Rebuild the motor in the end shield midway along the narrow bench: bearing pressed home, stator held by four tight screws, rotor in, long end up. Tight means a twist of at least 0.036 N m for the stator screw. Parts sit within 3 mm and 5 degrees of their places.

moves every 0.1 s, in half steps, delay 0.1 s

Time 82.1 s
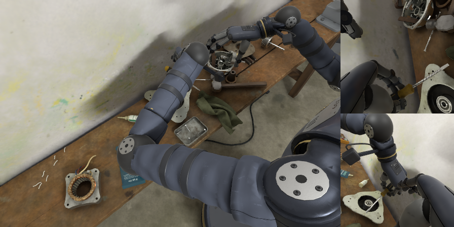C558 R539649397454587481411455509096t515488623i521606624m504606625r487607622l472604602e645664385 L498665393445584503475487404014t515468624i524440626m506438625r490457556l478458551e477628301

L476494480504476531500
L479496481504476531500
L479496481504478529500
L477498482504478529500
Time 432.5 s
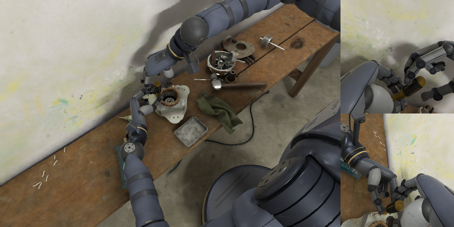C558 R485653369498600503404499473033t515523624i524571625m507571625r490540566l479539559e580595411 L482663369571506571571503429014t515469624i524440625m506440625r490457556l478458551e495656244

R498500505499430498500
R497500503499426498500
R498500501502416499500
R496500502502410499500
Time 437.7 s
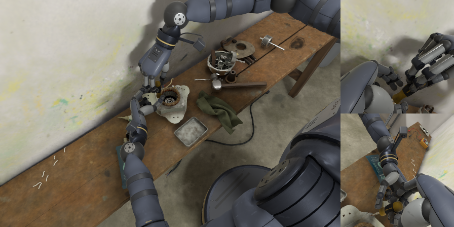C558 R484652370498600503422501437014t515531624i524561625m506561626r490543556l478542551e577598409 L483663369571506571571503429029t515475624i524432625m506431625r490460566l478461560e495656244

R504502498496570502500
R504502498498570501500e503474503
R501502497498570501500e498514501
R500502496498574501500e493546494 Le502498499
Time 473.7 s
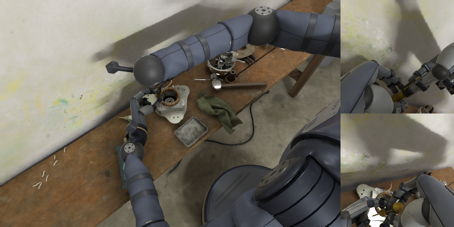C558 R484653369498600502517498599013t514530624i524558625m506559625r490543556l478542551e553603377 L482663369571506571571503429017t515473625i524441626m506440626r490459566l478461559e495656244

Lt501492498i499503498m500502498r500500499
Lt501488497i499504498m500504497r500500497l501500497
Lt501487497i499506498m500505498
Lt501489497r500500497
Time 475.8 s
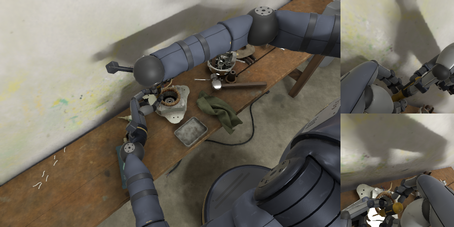C558 R484653369498600502516498599032t515523624i524570625m506570625r490539564l478539558e553603377 L482663369571506571571503429014t515471624i523442625m506441625r490457556l478458551e495656244

R502500499502416499500r500501502e540486579
R504500498501394497500
R506498498501390497500
R506500498501388497500e569510586
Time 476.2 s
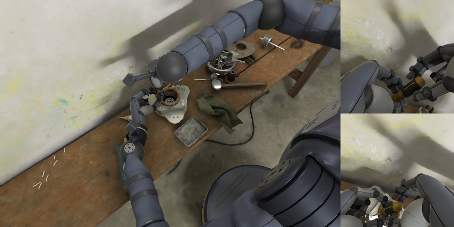C558 R484653369498600502448497586032t515523624i524570625m506570625r490540566l478539559e563600394 L483663369571506571571503429014t515471624i523442625m506441625r490457556l478458551e495656244

R504500500501388497500
R503500503501392497500
R502498506502394499500
R500500504500402500500e544498536
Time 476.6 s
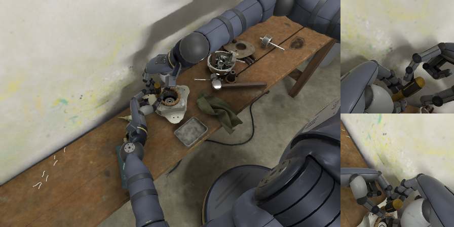C558 R485653369499600503402498522032t515523624i524570625m506570625r490540566l478539559e577602408 L482663369571506571571503429014t515471624i523442625m506441625r490457556l478458551e495656244

R497500503499414498500 Lt500489497
R497498503499420498500
R497498503499420498500
R498500505499420498500
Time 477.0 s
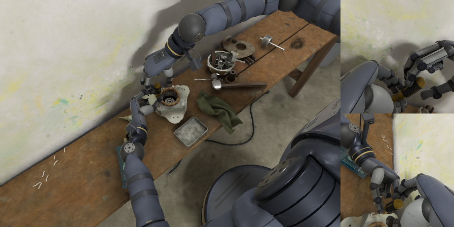C558 R485653370499600503408500461032t515523624i524570625m506570625r490540566l478539559e580602410 L482663369570506571571503429014t514471624i523442625m506441625r490457556l478458551e496656244

R497500503500420500500
R496500502500414500500
R496500502501410497500
R498502501501412497500e433484440
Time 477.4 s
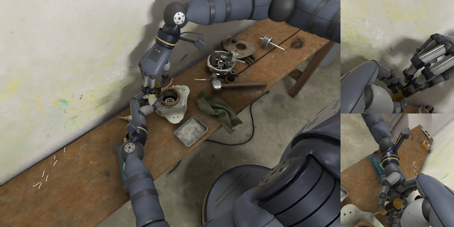C558 R484653370499600502448501414032t515523624i524570625m506570625r490540566l478539559e572607403 L483663369570506571571503429014t514471624i523442625m506441625r490457556l478458551e495656244

R498500501502418499500
R496498502502426499500
R498498496502452499500
R499500492502480499500
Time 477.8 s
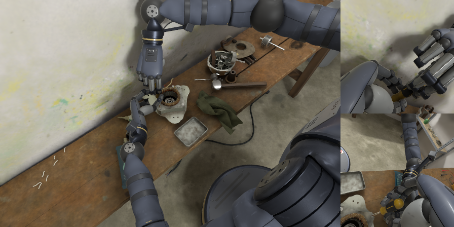C558 R484653370498600502497501400032t515523624i524570625m506570625r490540566l478539559e559603388 L482663369571506571571503429014t514471624i523442625m506441625r490457556l478458551e495656244

R501500497
R502500499
hold
hold
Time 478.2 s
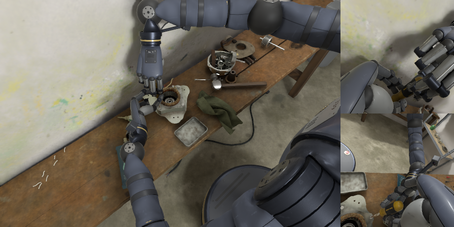C558 R484653369498600502499502400032t515523624i524570625m506570625r490540566l478539559e559603387 L482663369571506571571503429014t514471624i523442625m506441625r490457556l478458551e495656244

Rt500502500i499499500m500498500
Rt500504500i499497500m500496500
R500500500
Rt500504500i500497500m500496500
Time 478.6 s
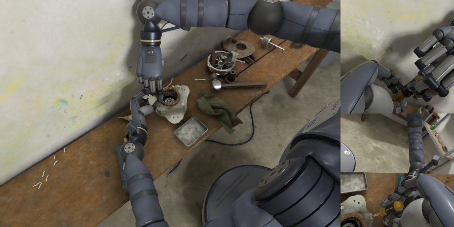C558 R484653369498600502498502400026t515526624i523568625m506567625r490540566l478539559e559603387 L482663369571506571571503429014t514471624i523442625m506441625r490457556l478458551e495656244

Ri500497500m500496500
Rt500503500m500496500
Rt500503500i500497500m500496500
Rt500503500i500497500m500496500
Rt500503500m500501500
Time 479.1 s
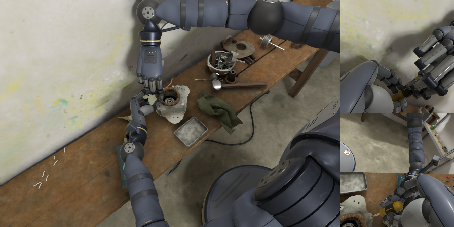C558 R484653369498600502498502400017t516531624i524563625m506563625r490540566l478539559e559603387 L482663369571506571571503429014t514471624i523442625m506441625r490457556l478458551e495656244

Rt499503501i500497501
Rt499499501i500497501
Rt500501500i500501500m500499500
Rt501506498i500499499m500496499r500500499l501500499
Rt500505498r500500497l501500497
hold
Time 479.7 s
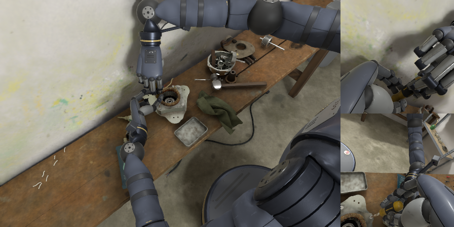C558 R484653369498600502498502400016t515532624i524563625m506563625r490540565l479539558e559603387 L482663369571506571571503429014t514471624i523442625m506441625r490457556l478458551e495656244

Rt500505498i499497499m500496499r500500497 Lt499491498i500504499m500504498
Rt500506498r500500497l500500498 Lt500497499i500501499m500502499
Rt500507498i499496499m500496499l500500498 Lt500501500i500499500m500499500
Rr500500497l500501498 Lt500502500i499498500m500498500
Rm500496498r500500497l501501498 Lt500503500i500497500m500497500
Rt501508498l501501498 Lt500504500i500496500m500496500
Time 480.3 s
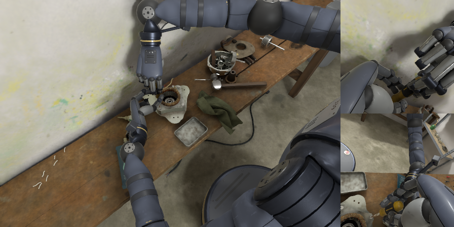C558 R484653369498600502498502400015t515532624i523562625m506562625r490540560l479540554e559603387 L482663369571506571571503429018t515473624i523440625m506439625r490457556l478458551e495656244

Rm500495498r500501497l500501498 Lt500504500i500492500m500492500r500502503l500501501
Rl500500498 Lt500501500i500493500r500502506l501502505
Rl500501498 Lr500502506l500502504
Rt501509498r500501499l500501499 Lr500500503l501502506
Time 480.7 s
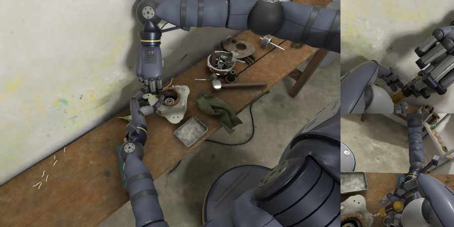C558 R484653369498600502498502400015t515532624i523562625m506562625r490541557l479541552e559603387 L482663369571506571571503429029t514476624i523432625m506432625r490459560l478460554e495656244

Lr500500502
Rr499502499 Lr500500502l501501504
hold
Ri500496499 Lr500500502
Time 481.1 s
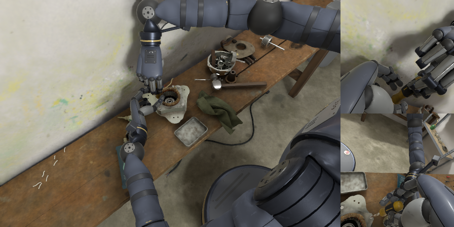C558 R484653369498600502498502400015t515532624i523562625m506562625r490543556l478542551e559603387 L482663369571506571571503429029t514475624i523431625m506431625r490460564l479461559e495656244

R500500500500502500500t501509497 Lr500500502
R500500500500522500500t501510497m500494498 Lr500500502
R500502500501544502500i499495499e543508560
R502502504499554503500m499493498
R503500501496554502500
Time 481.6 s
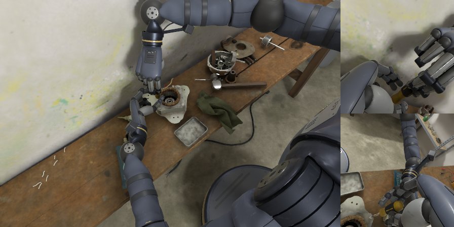C558 R483653369498600503478503403014t513533624i524561625m507562625r490543556l478542551e565604396 L482663369571506571571503429029t514475624i523431625m506431625r490460566l479461559e495656244

R502502499496536502500t505510497
hold
hold
hold
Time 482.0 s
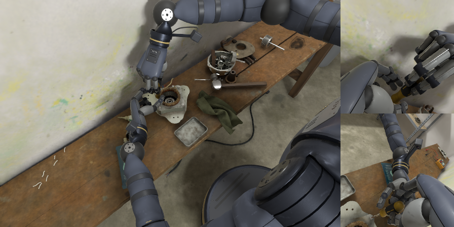C558 R484653369498600502458501409014t512533624i524560625m506562625r490543556l478542551e570605401 L482663369571506571571503429029t514475624i523431625m506431625r490460566l479461559e495656244

Rt507511498i499497499m500493497 Lt501497500i500503500m500503500
Lt501496500i500504500m500505500
Lt500496500i500505500
Lt500496500i500505500m500505500
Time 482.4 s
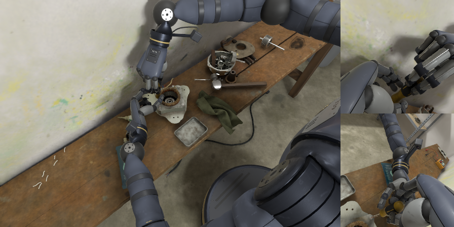C558 R484653369498600502458501409014t512533624i524560625m506562625r490543556l478542551e570605401 L483663369571506571571503429022t515472624i523435625m506435625r490460566l479461559e495656244

Rt508511497m500492497 Lt500497500i500505500m500505500
Lt500501500i500505500m500505500
Li500505500m500505500
Li500505500m500501500
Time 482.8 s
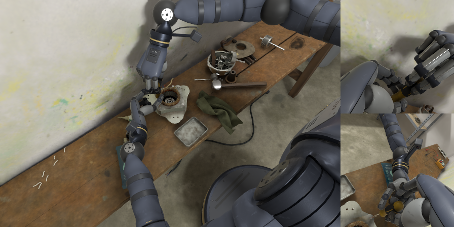C558 R484653369498600502458501409014t514533624i524561625m507562625r490543556l478542551e570605401 L482663369571506571571503429017t515472624i524440626m506440626r490460566l479461559e495656244

Lt500495499i500501499m500501499
Lt501490498i499502499m500502498r500500498l500499498
Lt501486497i499503498m500505498r500500497l501500497
Lt501488497i499505498l501500497
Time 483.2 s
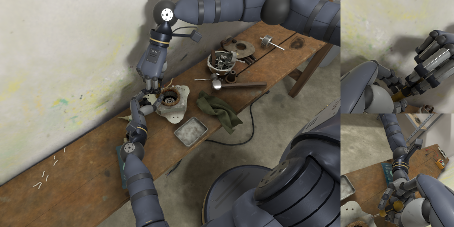C558 R484653369498600502458501409014t514533624i524561625m507562625r490543556l478542551e570605401 L483663369571506570570503429014t515470624i523441625m507440625r490460564l479461558e495656244

Li499506498m499506498r500500497l501500497
Lr500500497
Ll500500498
Rt506508498m499493497 Lr500500497l500500498
Rt502503499i500499499m500497499
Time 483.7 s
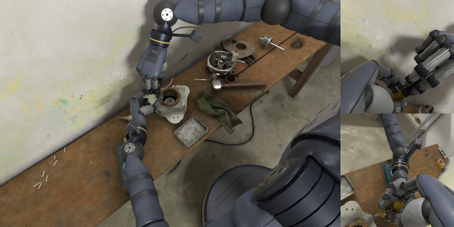C558 R484653369498600502458501409014t514533624i524561625m506562625r490543556l478542551e570605401 L483663369571506571570503429014t515470624i523441625m506441625r490460560l479461554e495656244

Rt500499500i500501500m500501500 Lr500499497l500499498
Rt500498500i500502500m500502500
R500500500t501497500i500504500m500503500
Rt501496500i500505500m500504500 Lm500505498r499499499l500499499
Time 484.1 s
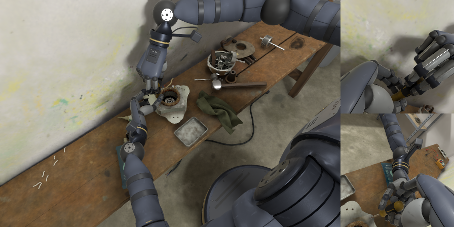C558 R484653369498600502458501409019t513530624i524563625m506564625r490543556l478542551e570605401 L482663369571506571571503429014t515470624i523441625m506441625r491459558l479460552e495656244

Rt501492500i500508500m500508500r500498503l500500502
Rt501494500m500505500r500498507l501498505
Rr500500505l501497505 Lr500499499l500499499
Rr500500503l501498505
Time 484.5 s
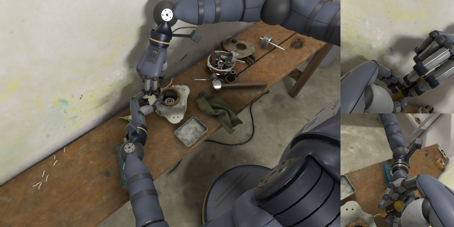C558 R484653369498600502458501409032t515523624i524571625m506571626r490541561l479540555e570605401 L482663369571506571571503429014t515470624i523441625m506441625r490458557l478459551e495656244

Rr500500502l500500502
Rr500500502l500500502
R500498500502504499500r500500502l500500502
R500498500500522500500r500500502
R500500500498542501500e530488530
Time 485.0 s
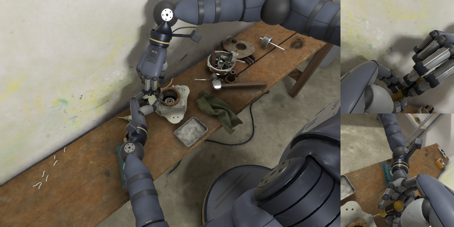C558 R484653369498600502455501411033t515523624i524571625m506571626r490541564l478539559e571605402 L482663369571506571571503429014t515470624i523441625m506441625r490458556l478458551e495656244

R503500501499552503500
R503498501499554503500r500499501
R502500499498536501500
R499500498
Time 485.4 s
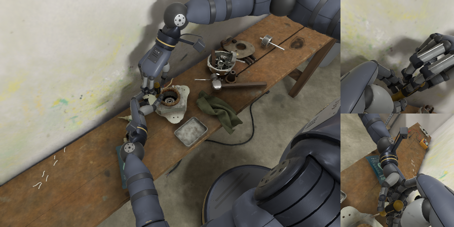C558 R484653369498600502426500433033t515523624i524571625m506571626r490541565l478539559e577602408 L483663369571506571571503429014t515470624i523441625m506441625r490458556l478458551e495656244

hold
hold
Rt500503500i500497500m500496500
Rt500505500i500496500m500494500
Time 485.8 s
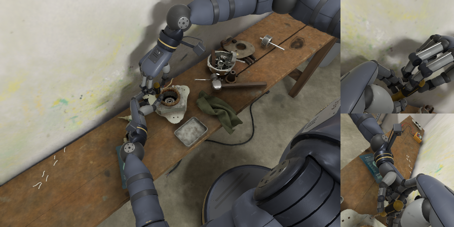C558 R484653369498600502425500434032t515523624i524571625m506570626r490540566l478539559e577602408 L482663369571506571571503429014t515470624i523441625m506441625r490458556l478458551e495656244

Ri500496500
Rt500504500i500496500m500494500
Rt500504500i500496500m500494500
Rt500504500i500496500m500494500
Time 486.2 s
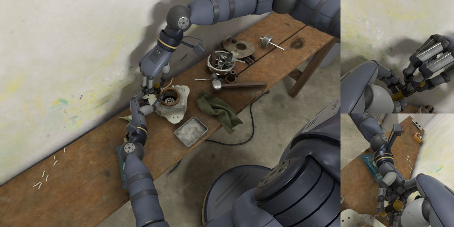C558 R484653369498600502425500434020t515529624i524565625m506563626r490540566l478539559e577602408 L483663369571506571571503429014t515470624i523441625m506441625r490458556l478458551e495656244

Rt500504500i500496500m500500499
Rt500504500i500496500
Rt500499500i500495500
Rt500502499i499499499m500496499
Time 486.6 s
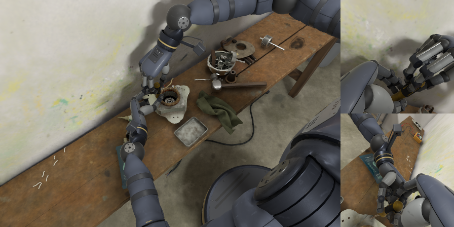C558 R484653369498600502425500434016t515531625i525562626m507564625r490540566l478539559e577602408 L483663369571506571571503429014t515470624i523441625m506441625r490458556l478458551e495656244

Rt501507498i499497499m500494499r500500498l501500498
Rt501506498i499499499m500496499r500500497
Rt501505499l501500497
Ri499498499r500500497 Lt500491498i500504499m500504499r500499500
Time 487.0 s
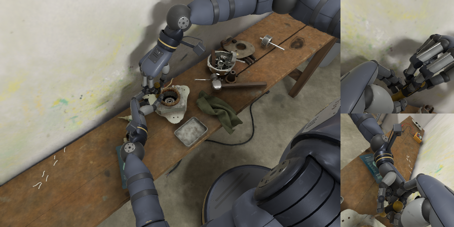C558 R484653369498600502425500434015t515532624i524562625m507562625r490540563l479540556e577602408 L483663369571506571571503429014t515470624i524441625m506441625r490458556l478458551e495656244

Rl500500498 Lt500497499i500502499m500502499
Rr500501498l500501498 Lt500501500i500499500m500499500r500501500
Lt500502500i499498500m500498500r500501500
Lt500503500i500497500m500497500
Lt500504500i500496500m500496500
Lt500505500i500492500m500492500r500502502l500501501
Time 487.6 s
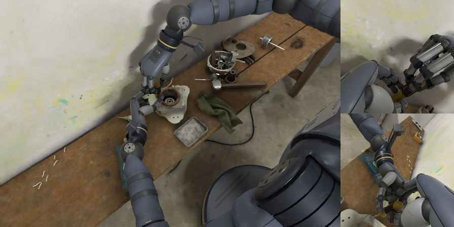C558 R484653369498600502425500434015t515532624i523562625m507562625r490541561l479541555e577602408 L482663369571506571571503429021t515474624i524438625m506437625r490458556l478458551e495656244

Lt500503500i500493500r500501506l501502505
Lt500501500i500495500m500495500r500501506l500501504
Ll500501503
Lr500500502l500500502
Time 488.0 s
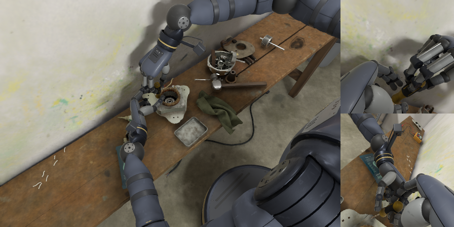C558 R484653369498600502425500434015t515532624i523562625m507562625r490541561l479541555e577602408 L482663369571506571571503429031t515476624i524431625m506430625r490460563l478460556e495656244

Lr500500502
L499500498r500500502l500500502
L488498488r500500502
L474496474r500500502l500500502
L459496459
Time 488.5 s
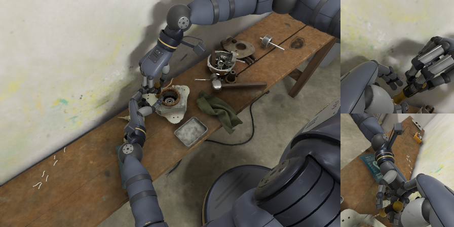C558 R484653369498600502425500434015t515532624i523562625m507562625r490541561l479541555e577602408 L480663366571506571571503429031t515476624i524431625m506430625r490460565l478460558e495655243

L449496448499500503500
L456498449499504513500l501500501
L471500458500510526500
L483500470499512533500
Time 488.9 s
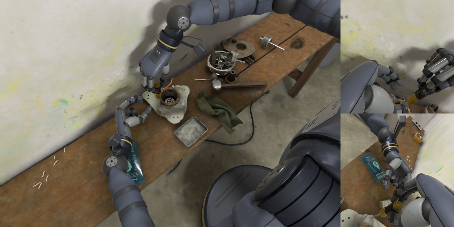C558 R484653369498600502425500434015t515532624i523562625m507562625r490541561l479541555e577602408 L471663356572514568568510427031t515476624i524431625m506430625r490460566l479460559e494652238

R501498502 L491502478498512536500l500501501
R501486502t500504499i500499500r500501499 L497502482498512536500
R500472504503500501500 L499502483500512535500e486484493
R499464524507498506500 L499502483500512535500
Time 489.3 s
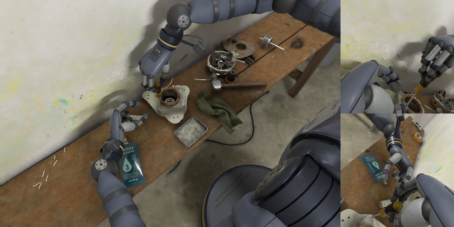C558 R484650370498600502425500434015t515532624i524563625m507562625r490541560l479541555e577600408 L470664351571533562557525422031t515476624i524431625m506430625r490460566l479461560e492649237

R500468550510494509500 L501504482499512533500
R498482571510490509500 L502504484497512534500
R495498580507490506500 L500504485498512536500
R496512563503492503500 L499502483500512535500
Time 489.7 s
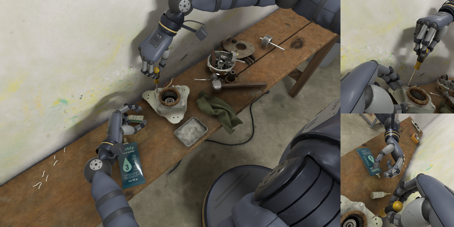C558 R483646383492599509429500430015t515532624i524562625m507562625r490542560l479541554e580600410 L470666347565552555541537417031t515476624i524431625m506430625r490460566l479461560e490646235

R497520538503494501500e502508499 L501504482499512533500
R498522516 L501504482497512534500
R500520504 L501504482498512536500
R500514500 L501504482500512535500
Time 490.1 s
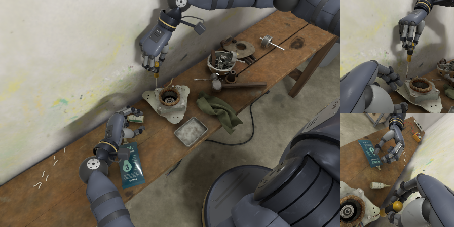C558 R482650389491599509431501428015t515532624i524562625m507562625r490542560l479541554e579602410 L469667343554568549523544413031t515476624i524431625m506430625r490460566l479461560e489643232

L504504483499512533500
L504504483499512533500
L502504484499512533500
L502502488499508522500
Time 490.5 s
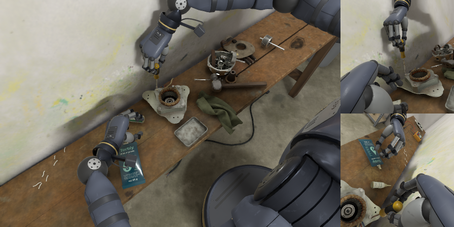C558 R482651389491599510431501428015t515532624i524562625m507562625r490542560l479541554e579602410 L469669340539580545504547412031t515476624i524431625m506430625r490460566l479461560e488640229

hold
hold
hold
R501502497
hold
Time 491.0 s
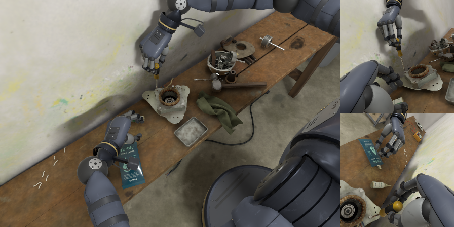C558 R482651388491599510431501428015t515532624i524562625m507562625r490542560l479541554e579602410 L469669339537582544501547412031t515476624i524431625m506430625r490460566l479461560e488639229

R501502497
hold
R500500500
hold
Rt499504499m499496499
L500500500
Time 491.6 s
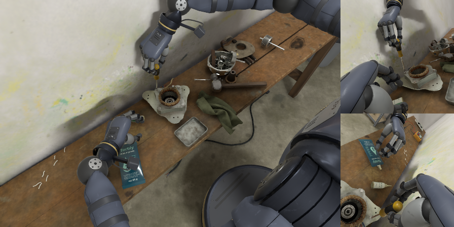C558 R482652388491599510431501428015t515532624i524562625m507562625r490542560l479541554e579602410 L469669339537582544501547412031t515476624i524431625m506430625r490460566l479461560e488639229

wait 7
R500500500
hold
hold
hold
hold
R497498499
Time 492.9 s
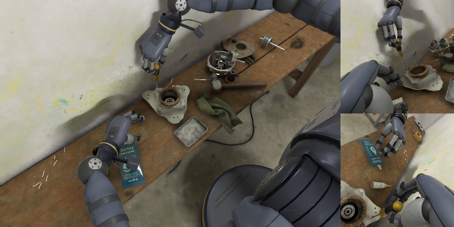C558 R482652388491599510431501428015t515532624i524562625m506561625r490542560l479541554e579602410 L469669339537582544501547412031t515476624i524431625m506430625r490460566l479461560e488639229

hold
hold
hold
hold
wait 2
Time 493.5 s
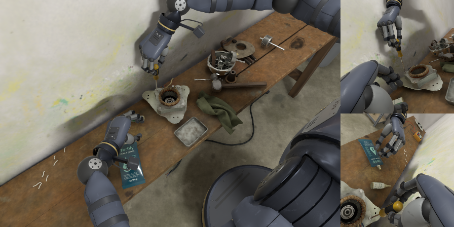C558 R482651388491599510431501428015t515532624i524562625m506561625r490542560l479541554e579602410 L469669339537582544501547412031t515476624i524431625m506430625r490460566l479461560e488639229

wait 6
R500502500
R500504500
hold
hold
hold
R500500500
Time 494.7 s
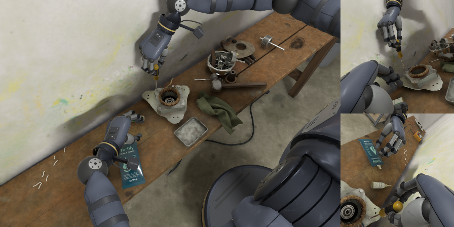C558 R482652388491599510431501428015t515532624i524562625m506561625r490542560l479541554e579603409 L469669339537582544501547412031t515476624i524431625m506430625r490460566l479461560e488639229

R500502500
hold
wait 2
R503500501497532503500 L499498518503496486500
R504500500496564506500 L497496534503492471500
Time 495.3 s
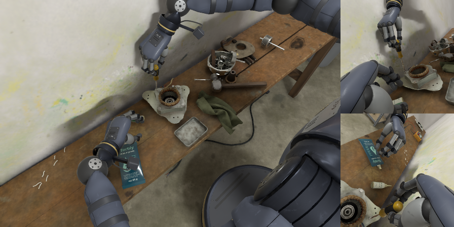C558 R481652388491599510429501430015t515532624i524562625m506561625r490542560l479541554e580602411 L469669339538581544502547412031t515476624i524431625m506430625r490460566l479461560e488641230

R505500502495572509500 L498494540503490466500e494520533
R504502498495568509500t499506498i500498499m500496498r500500499l500500499e522482515 L498494536504490468500
R503502497495568509500t499507498i500497499m500495498e514516507 L495496535504488468500
R501500497495574509500t500507498r500501498l500500498 L495496539505488465500
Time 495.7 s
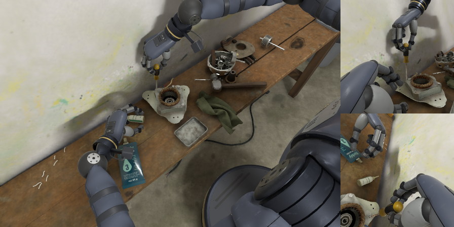C558 R482653388491599511404494474015t514531624i524562625m506561625r490542560l479541554e586600414 L469667348553569549519547414031t515476624i524431625m506430625r490460566l479461560e488645237

R500500500493578509500i500498500e490524491 L498498540505488465500
R498500501495578509500 L498496540505488465500
R498500501495578509500 L499496539505490465500
R499500498495578509500 L498496540505490465500
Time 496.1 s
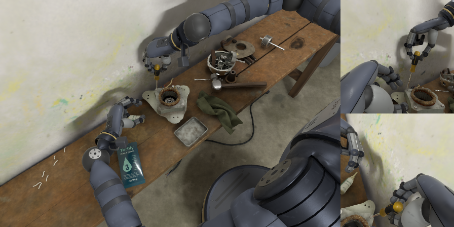C558 R482652388491599512405487530015t514532624i524561625m506561625r490542558l478541552e582605411 L468666356564552556538542418031t515476624i524431625m506430625r490460566l479461560e489651245

R500500500495578509500e454510463 L498498540504488463500
R500500500497578508500 L498496540504488463500
R500500500496576506500e443504448 L499496539505488465500
R499500498494576507500e443500444 L499498539505488465500
